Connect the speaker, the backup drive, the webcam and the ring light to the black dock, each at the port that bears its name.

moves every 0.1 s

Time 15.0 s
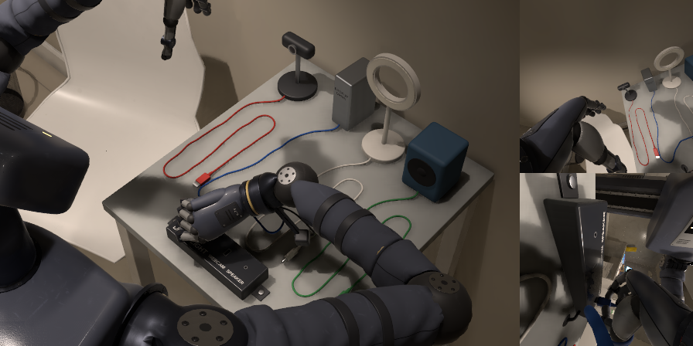C550 R462758447437553557434502425004t516533606i519559609m506545562r490544556l478542551e552716377 L466686484500600500457500410096t515512623i521394624m504394625r487393622l472396602e393686476

Rt503520489i504480487
Rt504522487i504478485
Rt505523485i505477483
hold
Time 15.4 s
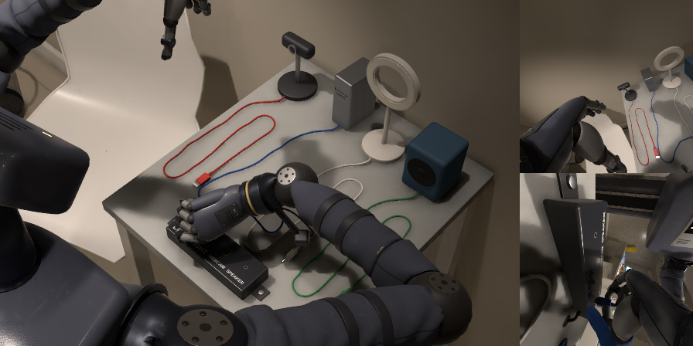C550 R462758447437553557434502425004t516533606i518559609m506545562r490544556l478542551e552716377 L466686484500600500457500410096t515512623i521394624m504394625r487393622l472396602e393686476

hold
R501504501499500501500
R501505501497500502500
R501507502495500504500
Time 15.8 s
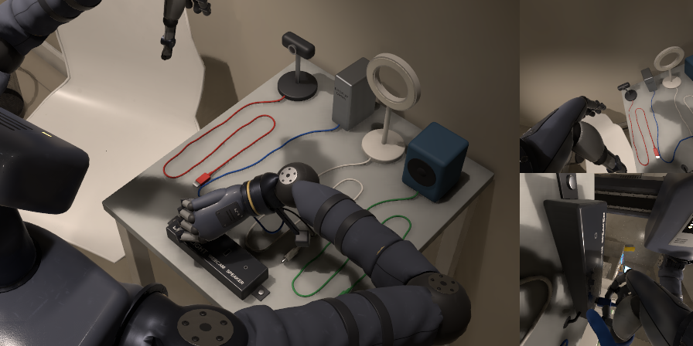C550 R462758447436553556434499425004t515534606i518560609m506545562r490544556l478542551e552717377 L466686484500600500457500410096t515512623i521394624m504394625r487393622l472396602e393686476

R501509502495501505500
R501511501495501505500
R501512501496500503500
R501511500
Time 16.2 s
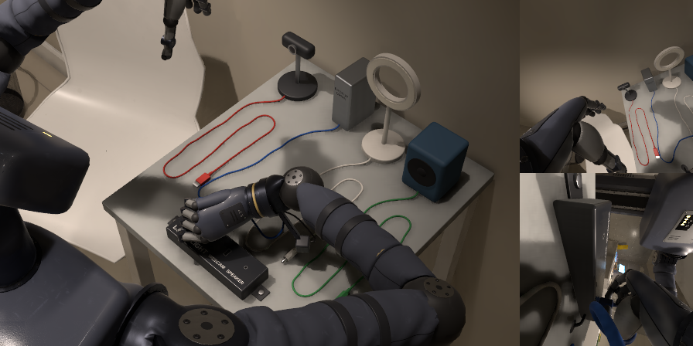C550 R463760447433552553434491426003t514534606i518560609m506545562r490544556l478542551e551720377 L466686484500600500457500410096t515512623i521394624m504394625r487393622l472396602e393686476

R500508500
R500507500500500499500
R500506500501500498500
R500505500502500497500
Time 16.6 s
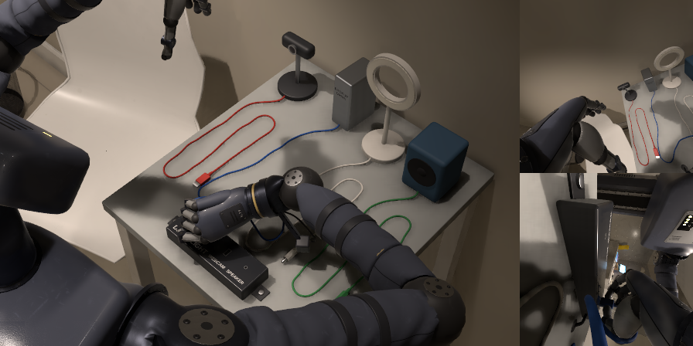C550 R463761447434552554433493426003t514534606i518560609m506545562r490544556l478542551e551720377 L466686484500600500457500410096t515512623i521394624m504394625r487393622l472396602e393686476

R500503499502500497500
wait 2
R500503500500500500500
hold
Rt506523486r500499500l500499500
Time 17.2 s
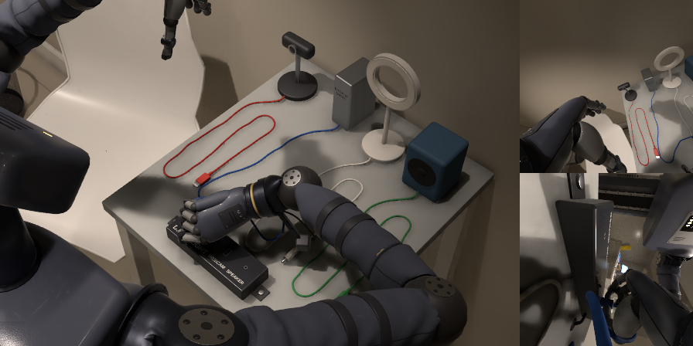C550 R463760447435552555433495426004t515534606i518560609m506545562r490544556l478542551e551719377 L466686485500600500457500410096t515512623i521394624m504394625r487393622l472396602e393686476

R500502500t505516491i504483488m500500503r500499502l500499502
R500501500t503502497i500497495m500499506r500498506l500499503
R500500500t502493500i499508498m500499510l501498507
R500500499t502492500i499510499m500499509l500498504
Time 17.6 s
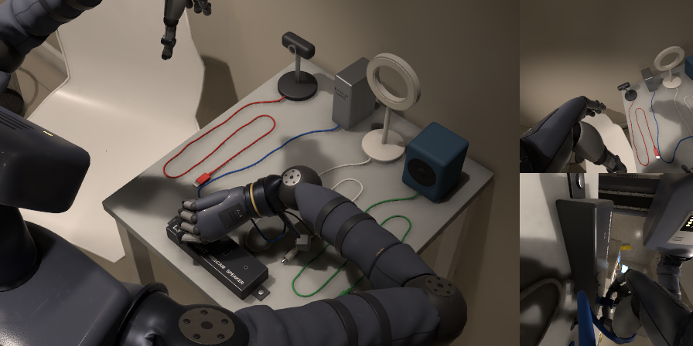C550 R463761447435553555433495426008t516531606i518563607m506543570r490542561l479540556e551719377 L466686485500600500457500410096t515512623i521394624m504394625r487393622l472396602e393686476

R501499498t502490501i499510500m500498504r500500502
R504498496t501495500i500504500m500500502r500500502l500500502
R509496491t500499500
R516492485500501500500i500499500r500500502
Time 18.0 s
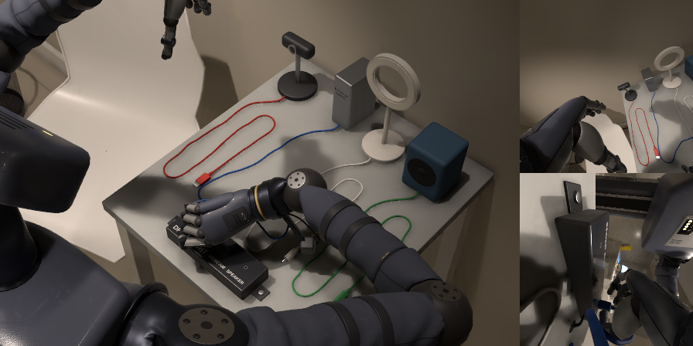C550 R465759444435553555433495426017t517524606i517570607m506543574r490542564l478540558e552718375 L466686485500600500457500410096t515512623i521394624m504394625r487393622l472396602e393686476

R525485477498502500500l501500501
R530476471495503500500r500499501e517477463
R528464474489507499500r500499501
R522455480483512499500l500500501
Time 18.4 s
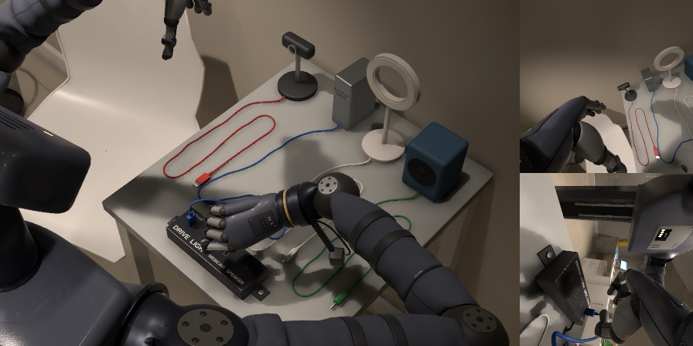C550 R477747433441560554427488433016t517525606i517569607m506543574r490541565l479539559e559709360 L467686485500600500457500410096t515512623i521394624m504394625r487393622l472396602e393686476

R517458488477515499500r500499501
R517466495474517499500
R521477498472519498500
R525486497472519498500
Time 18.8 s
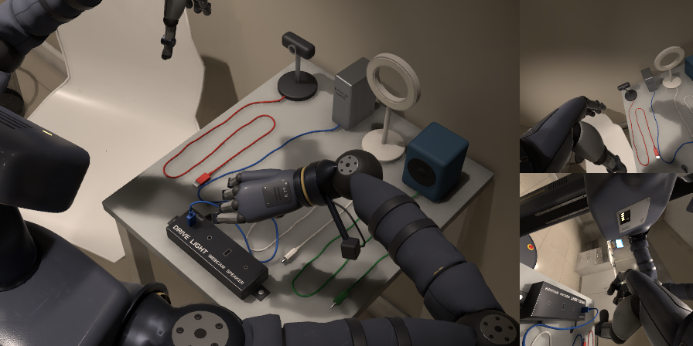C550 R486735430455580540412469464016t517525606i517569607m506543574r490540566l479539560e561698352 L466686485500600500457500410096t515512623i521394624m504394625r487393622l472396602e393686476

R529492496472519498500
R532495496472519498500
R533499497473519498500
R532503497473519498500
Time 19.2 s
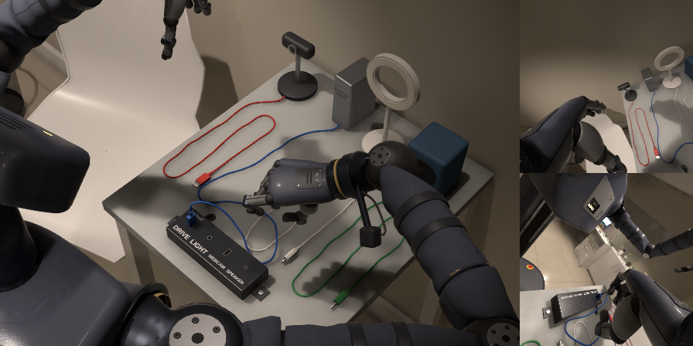C550 R501734427465592516407464504016t517525606i517569607m506543574r490540566l479539560e562694348 L466686485500600500457500410096t515512623i521394624m504394625r487393622l472396602e393686476

R530508498472519498500
R527513500472519498500
R522521503473519497500
R516529506473519497500e500498515
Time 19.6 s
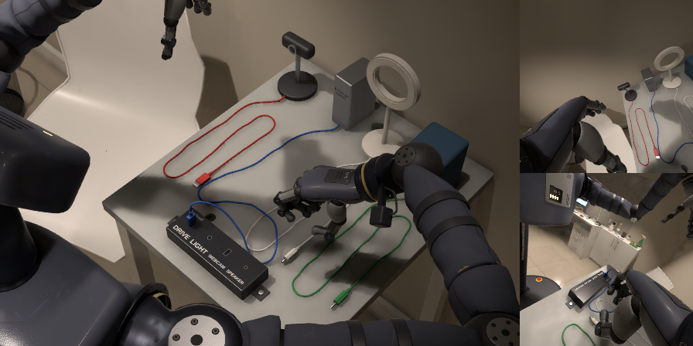C550 R512741426468594486413477543016t517525606i517569607m506543574r490540566l479539560e562693348 L467686485500600500457500410096t515512623i521394624m504394625r487393622l472396602e393686476

R507538509474518498500e499501521
R500543512477516498500
R494542511483512498500
R492535510488509498500
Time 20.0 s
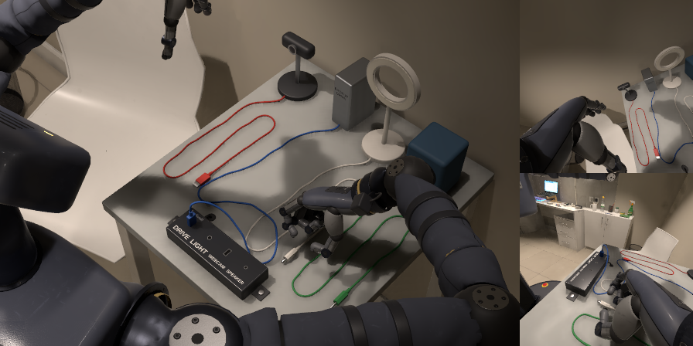C550 R511758430465587465424496565016t517525606i517569607m506543574r490540566l479539560e561695359 L467686485500600500457500410096t515512623i521394624m504394625r487393622l472396602e393686476

R493524507493506499500
R495514504497503499500
R497507502499501499500
hold
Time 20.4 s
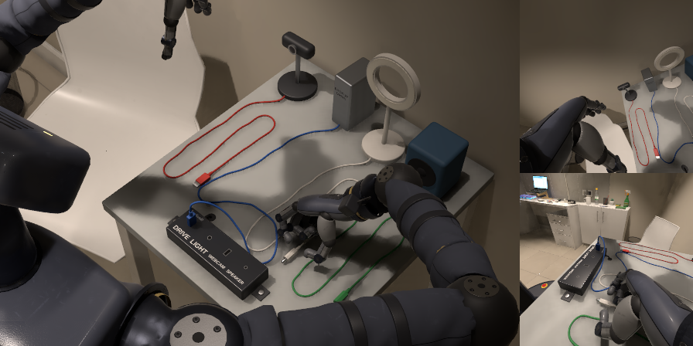C550 R509764432464585462427500569016t517525606i517569607m506543574r490540566l479539560e560697363 L467686485500600500457500410096t515512623i521394624m504394625r487393622l472396602e393686476

R500500500500500500500
R500500500
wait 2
R499501500t500502500i500498500
R498503501t501509497i501491497m500500498r500501498l500500498
R497507502t500502499i500498499m500501500r500501500l500499500
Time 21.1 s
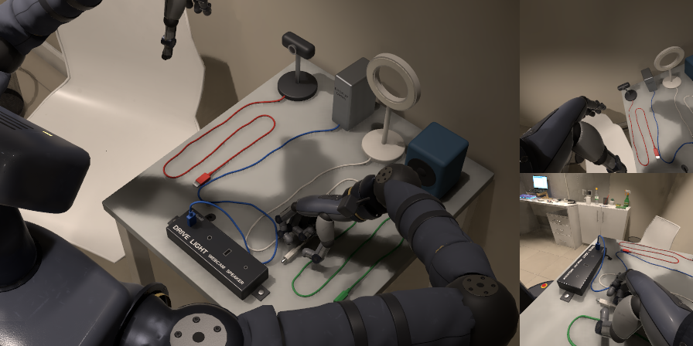C550 R509765432464585462427500568009t517530605i518564606m506543573r490540565l479540559e560698364 L467686485500600500457500410096t515512623i521394624m504394625r487393622l472396602e393686476

R496511502500501500500t501510497i502491497m500500498r500500498l500500498
R496513502t500498502i500502502m500500502r500500501l500500501
R496513502t500501500i500496500m500499500r499500500l501500500
R497509503t500495502i499504502m500500502r500500502l500500501
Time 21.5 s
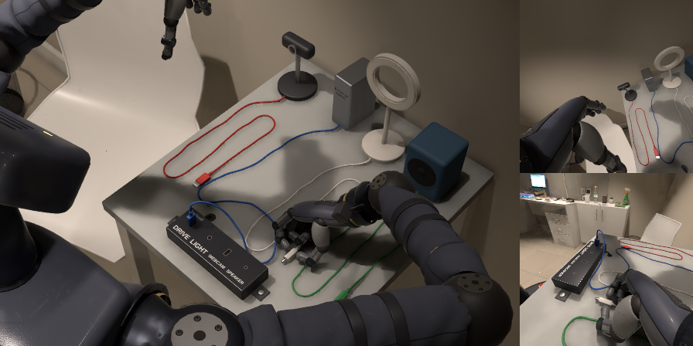C550 R507770433463585462428500569007t518531605i518562607m506543573r490540565l479539559e559700366 L467686485500600500457500410096t515512623i521394624m504394625r487393622l472396602e393686476

R497506502r500500501
R498503501
hold
R500501499
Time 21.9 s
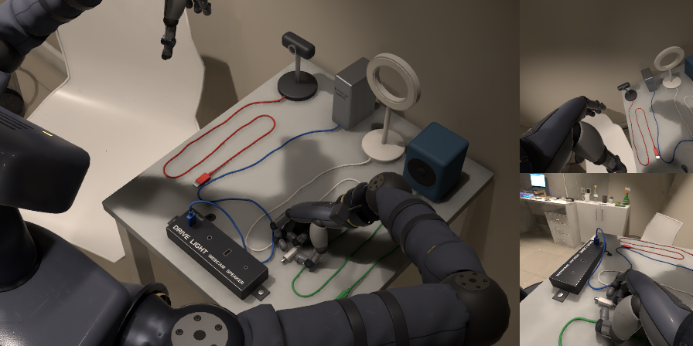C550 R507771434464585462428500569011t518529606i518565607m506543574r490540566l478539559e559701367 L466686485500600500457500410096t515512623i521394624m504394625r487393622l472396602e393686476

hold
hold
Rt499499501
Rt499504500i500496500
hold
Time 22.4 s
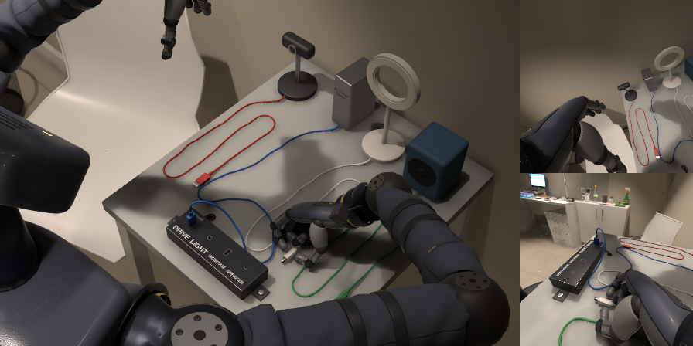C550 R507771434464585462428500569010t518529606i518565607m506543574r490540566l478539559e559701367 L466686485500600500457500410096t515512623i521394624m504394625r487393622l472396602e393686476

Rt500504500i501495500
Rt500503500i501495500
hold
Rt499502500i500495500
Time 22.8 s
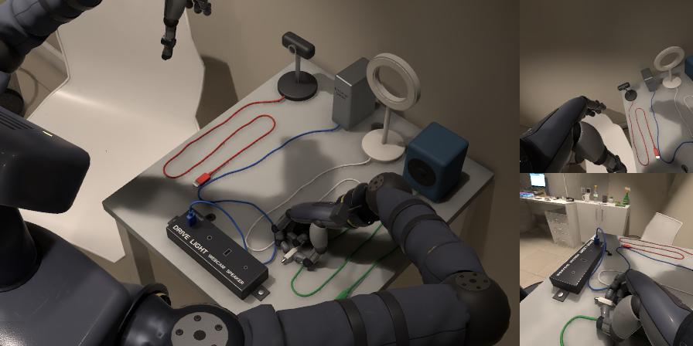C550 R507771434464585462428500569003t518533606i519559608m506543574r490540566l478539559e559701367 L467686485500600500457500410096t515512623i521394624m504394625r487393622l472396602e393686476

Rt499503500i500495500
R500501500t500499500i499500500
Rt500504498i501496498m500500499r500500499l501500499
Rt501508496i502492495m500500497r500500497l501500497
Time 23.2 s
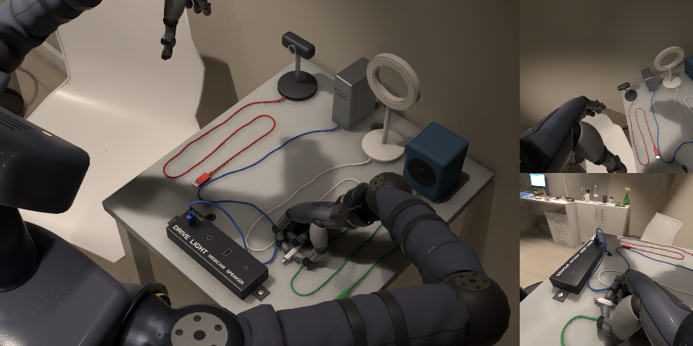C550 R507771434464585462428500569002t518533606i518557608m506543574r490540566l478539559e559701367 L466686485500600500457500410096t515512623i521394624m504394625r487393622l472396602e393686476

Rt501511495i502489494
Rm500500497r500500497
Rt501510495m500500497r500500497l501500498
Rm500500497l501501498
Rm500500497r500500497l501501498
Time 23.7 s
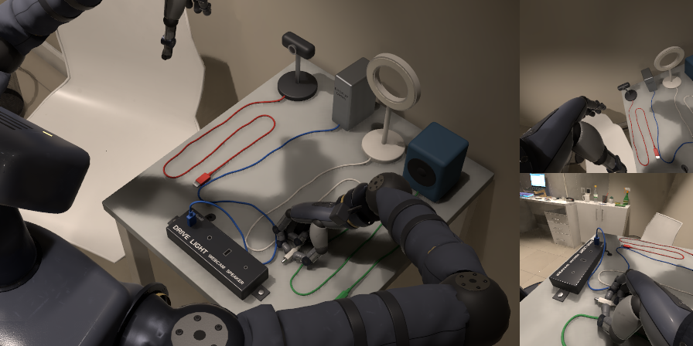C550 R507771434463585462428500569000t518535606i519556607m506543569r490540561l479540555e559701367 L466686485500600500457500410096t515512623i521394624m504394625r487393622l472396602e393686476

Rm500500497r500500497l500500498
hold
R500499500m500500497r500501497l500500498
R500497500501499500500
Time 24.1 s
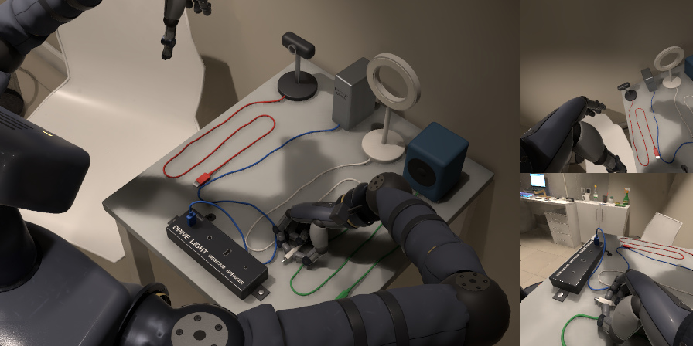C550 R507771434464585462428500569000t518535606i519556607m506544566r491541558l479540553e559701367 L467686485500600500457500410096t515512623i521394624m504394625r487393622l472396602e393686476

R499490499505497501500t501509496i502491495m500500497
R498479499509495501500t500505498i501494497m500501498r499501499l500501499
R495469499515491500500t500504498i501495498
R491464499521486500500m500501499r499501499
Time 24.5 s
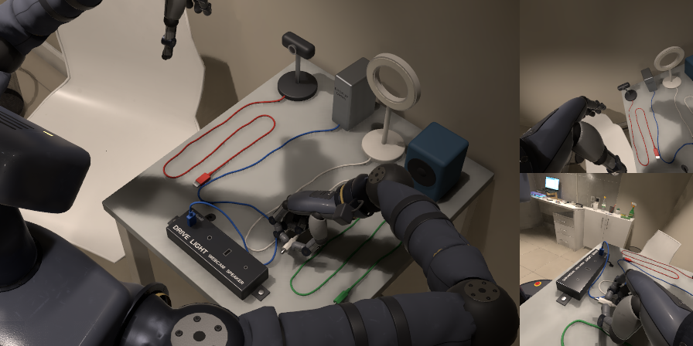C550 R505761434467591474421488560001t518535606i519556608m506544563r490542557l479541552e560698363 L467686485500600500457500410096t515512623i521394624m504394625r487393622l472396602e393686476

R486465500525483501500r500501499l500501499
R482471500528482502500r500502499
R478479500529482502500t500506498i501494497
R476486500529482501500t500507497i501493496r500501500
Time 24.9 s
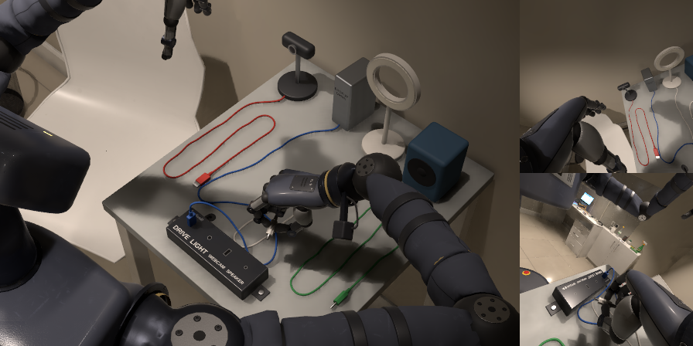C550 R497750435469595505409469527001t518535606i519556608m506545563r490543556l478542551e561698357 L467686485500600500457500410096t515512623i521394624m504394625r487393622l472396602e393686476

R476490501530481501500t500508496i501492495
R476493502530481501500t501509496i502491495
R476496502530481501500t501510495i502490494e499509501
R476498501530481502500t501511495i502489494
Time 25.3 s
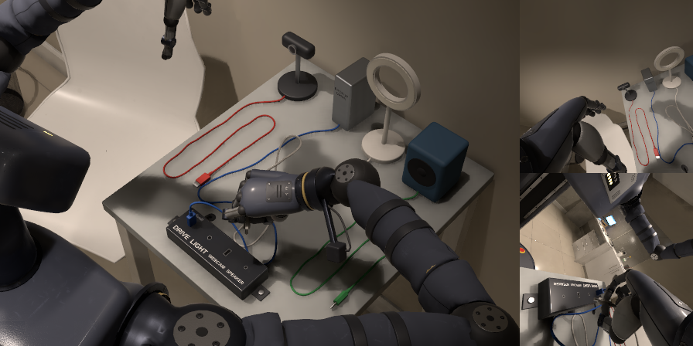C550 R486747437462585536407465485000t518535606i520556608m506545563r490543556l478542551e560702357 L467686485500600500457500410096t515512623i521394624m504394625r487393622l472396602e393686476

R476501501530481502500
R477503502530481501500
R478505503529481501500
R480506503529482501500
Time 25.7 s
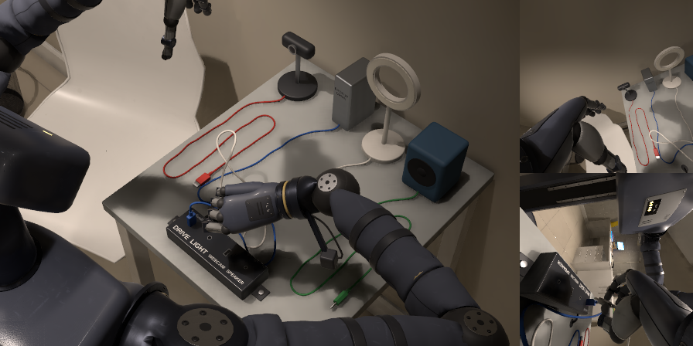C550 R476748439447564556418479447000t518535606i519556608m506545563r490543556l478542551e559709359 L467686485500600500457500410096t515512623i521394624m504394625r487393622l472396602e393686476

R483507503526484501500
R487507502521487501500t501507496i501492496
R491507501515490500500t500505497i500495497
R495505501510494500500
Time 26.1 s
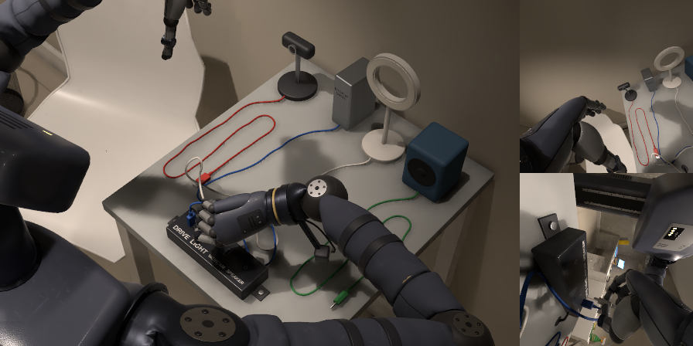C550 R471750440436546562429497430001t518535606i519556608m506545563r490543556l478542551e556716362 L467686485500600500457500410096t515512623i521394624m504394625r487393622l472396602e393686476

R498503500506497500500
hold
R500500500
hold
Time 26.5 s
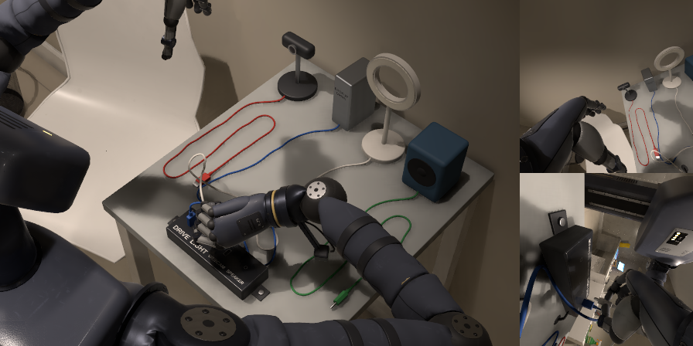C550 R470751440435544562430499428001t518535606i519556608m506545563r490543556l478542551e556717362 L467686485500600500457500410096t515512623i521394624m504394625r487393622l472396602e393686476

R500500500500499500500
hold
R500500500500500500500
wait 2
R499501500
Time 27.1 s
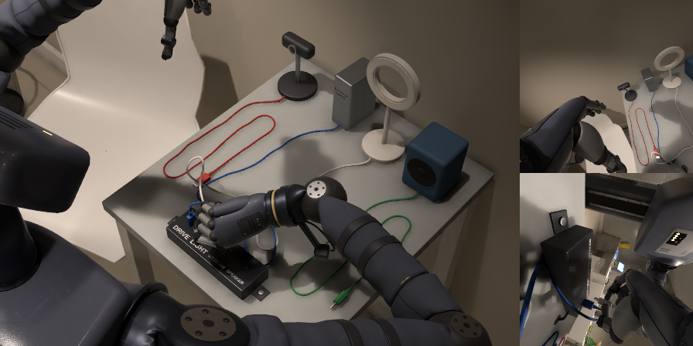C550 R470751440435544562431499428001t518535606i519556608m506545563r490543556l478542551e556717362 L467686485500600500457500410096t515512623i521394624m504394625r487393622l472396602e393686476

R499504500
R499508499
R499511499
R499512499
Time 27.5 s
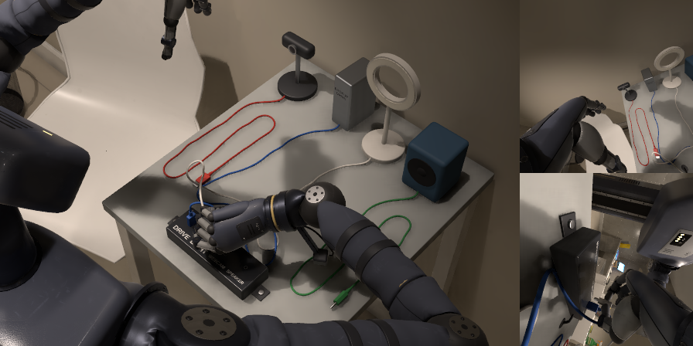C550 R470754440435544562431499428001t518535606i519556608m506545563r490543556l478542551e555719362 L467686485500600500457500410096t515512623i521394624m504394625r487393622l472396602e393686476

R500511499
R500509499
R501507499
R501505499
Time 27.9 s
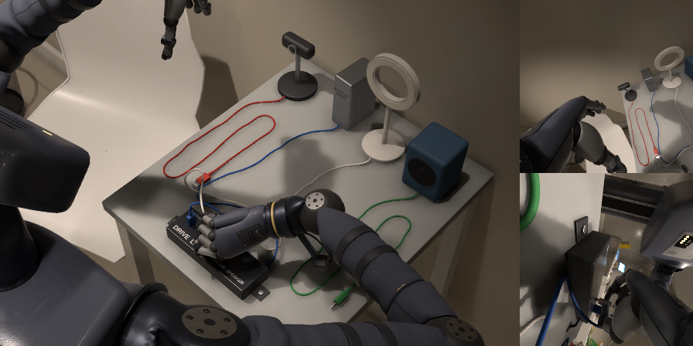C550 R470758440435544562431499428001t517535606i519556608m506545563r490543556l478542551e555720362 L466686485500600500457500410096t515512623i521394624m504394625r487393622l472396602e393686476

R502504499t501506498i501494497
R501503499499500500500t501507497i501492496
R501502500t502508496i502491495
Rt502509496i502490495
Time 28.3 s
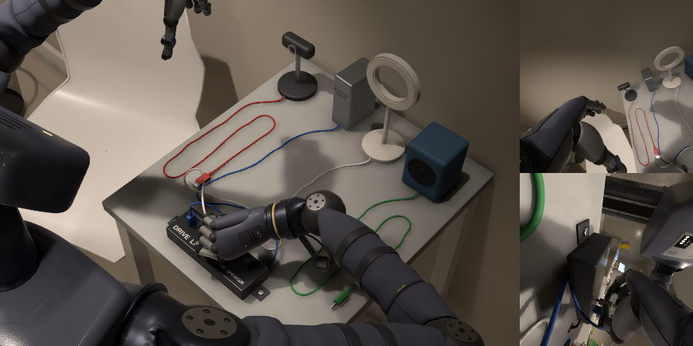C550 R470758439435544562431499428001t517535606i519556608m506545563r490543556l478542551e555721362 L466686485500600500457500410096t515512623i521394624m504394625r487393622l472396602e393686476

Rt502510495i502489494
Rt502512494i502488493
hold
hold
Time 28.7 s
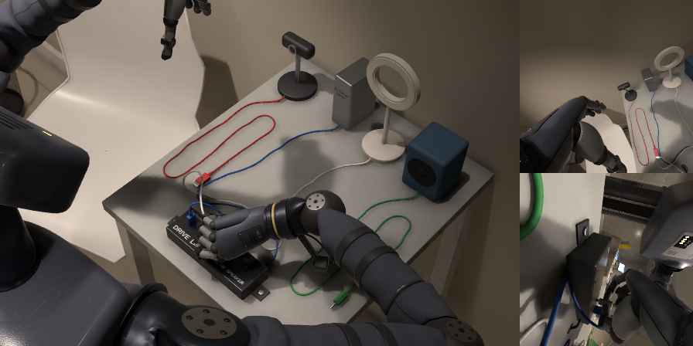C550 R470758439435544562431499428000t517535606i521556609m506545563r490543556l478542551e555721362 L466686485500600500457500410096t515512623i521394624m504394625r487393622l472396602e393686476

hold
hold
hold
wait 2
R502502501498500501500t502514493i500486491
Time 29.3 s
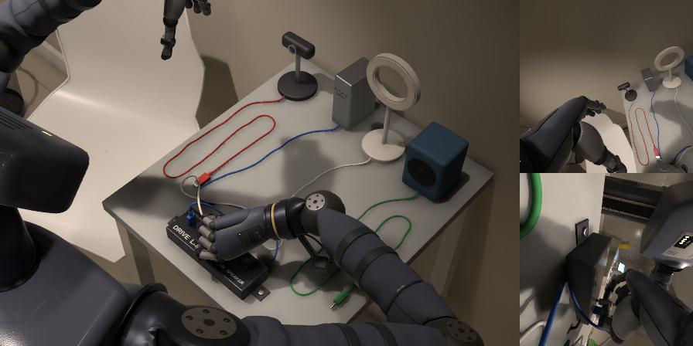C550 R470758439435544562431499428000t517535606i521556609m506545563r490543556l478542551e555721362 L466686485500600500457500410096t515512623i521394624m504394625r487393622l472396602e393686476

R502504501496500502500t504521487i502480485m500500501l500500501
R502506502492500504500t505523486i503478483
R502508502488500506500
R501509501488500506500t505523485m500500499
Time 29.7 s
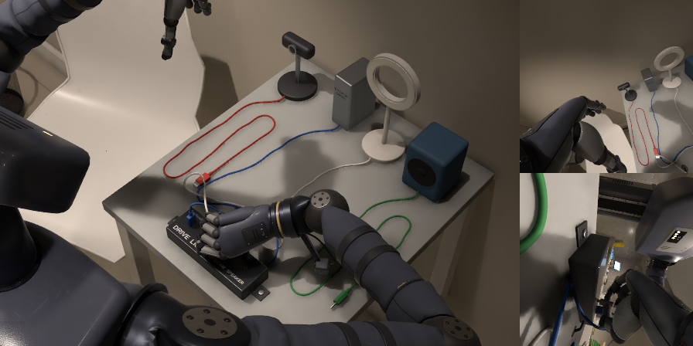C550 R471759440432546557431487428000t515536606i518556609m506545563r490543556l478542551e554722364 L467686485500600500457500410096t515512623i521394624m504394625r487393622l472396602e393686476

R500511500491500504500l500500499
R500511499495500502500
R500510499
R500507499501500499500
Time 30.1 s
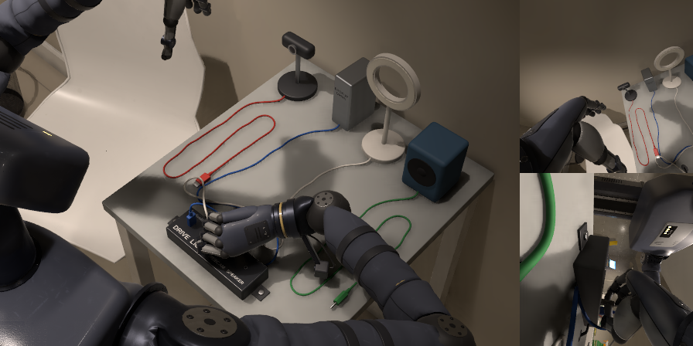C550 R471761440430548553432478430000t513536605i518557609m506545562r490543556l478542551e553724365 L466686485500600500457500410096t515512623i521394624m504394625r487393622l472396602e393686476

R500506499503500498500
R500505499504500497500
R500503499504500497500
R501503499503500498500
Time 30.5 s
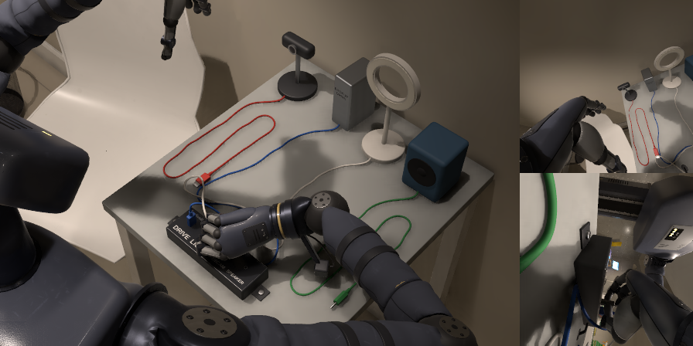C550 R471761440432547556432485428000t513536606i518556609m506545562r490543556l478542551e553723364 L466686485500600500457500410096t515512623i521394624m504394625r487393622l472396602e393686476

R501503500
hold
hold
R500501500t507520488i505479484m500500501r500499500l501500501
R500500500t505509496i502492492m500499505r500500503l501499503
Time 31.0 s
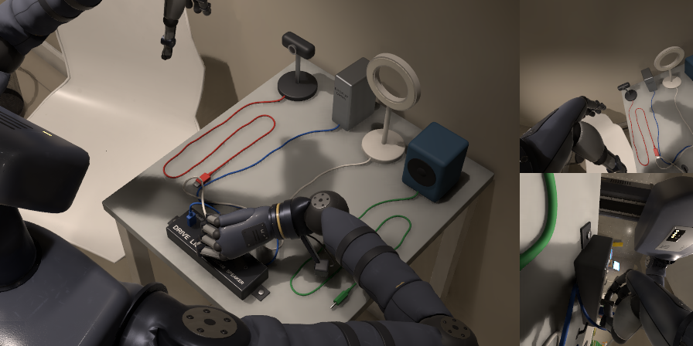C550 R471761440432547556432487428000t514536606i518556609m506545563r490543556l478542551e554723364 L466686485500600500457500410096t515512623i521394624m504394625r487393622l472396602e393686476

Rt503495499i499507497m500499509r500496506l501498507
R500500500t502489501i498513499m500501508r500497509l500498505
R501499498t502489500i498514499m500500507
R503497496t501491502i499508501l500500502
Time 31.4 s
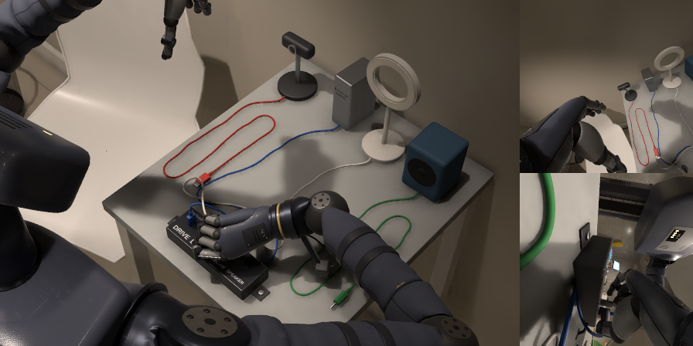C550 R471760439432547556432486428015t516527606i517569607m507544573r490540565l478540557e554723364 L467686485500600500457500410096t515512623i521394624m504394625r487393622l472396602e393686476

R508494492t501497500i500502500
R514489487499501500500
R520478481495503500500i500499500l501500501
R522467479491505499500
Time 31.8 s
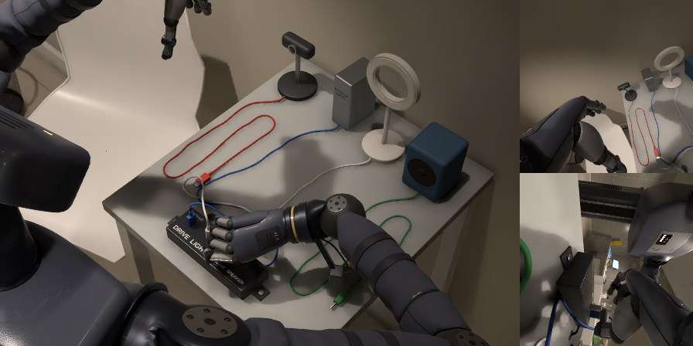C550 R478753433434550556429483431017t517525606i517569608m507544574r490540566l479540558e557718357 L467686485500600500457500410096t515512623i521394624m504394625r487393622l472396602e393686476

R516457486485509499500e511468479
R508454496478513499500l500499501
R503462510474515498500
R500474521472516498500
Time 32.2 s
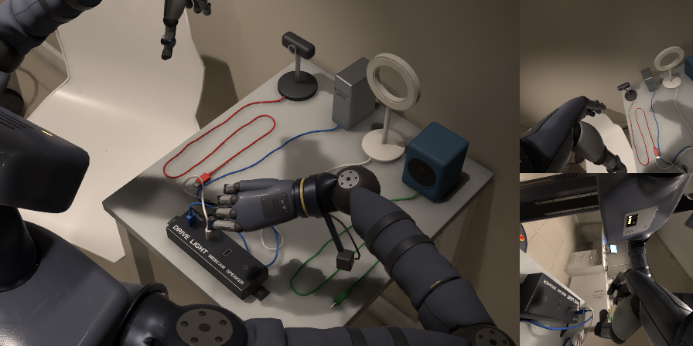C550 R482737433446569548417466455017t517525606i517569608m507544574r490540566l479539559e560706352 L466686485500600500457500410096t515512623i521394624m504394625r487393622l472396602e393686476

R500483528472516498500
R501489531472516498500
R501494533472517498500
R501498535472517497500
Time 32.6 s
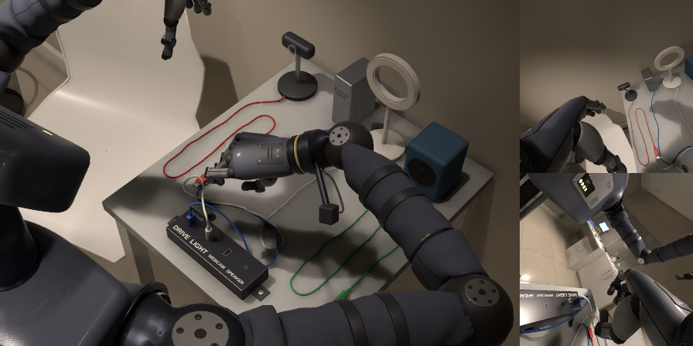C550 R483734446458587526410458493017t517525606i517569608m507544574r490540566l479539559e559700365 L467686485500600500457500410096t515512623i521394624m504394625r487393622l472396602e393686476

R501500536472517497500
R500503537472517497500
R498509536473517497500
R495515535473517498500
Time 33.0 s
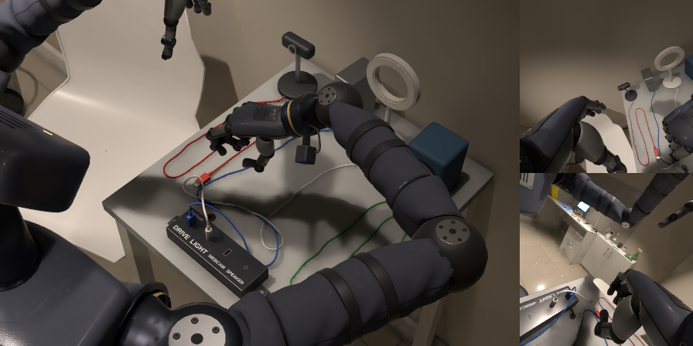C550 R483736459464593501411465528017t517525606i517569608m507544574r490540566l479539559e553693383 L467686485500600500457500410096t515512623i521394624m504394625r487393622l472396602e393686476

R491523533473516498500
R488530531474516497500
R484537527476515497500
R481541522479513498500
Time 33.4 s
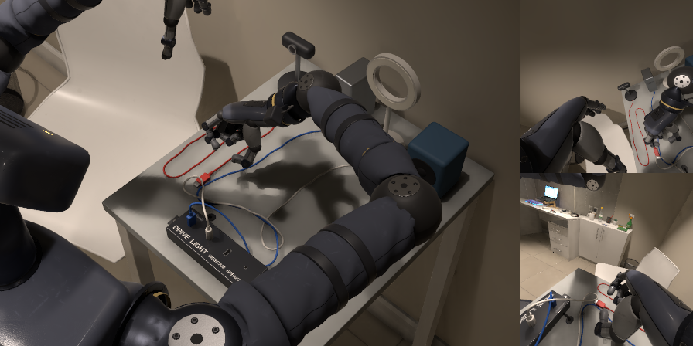C550 R477750472463588471421487560017t517525606i517569608m507544574r490540566l479539559e542694400 L466686485500600500457500410096t515512623i521394624m504394625r487393622l472396602e393686476

R481539516483510498500
R484534510488508498500
R489524505493505499500
R493515502497503500500
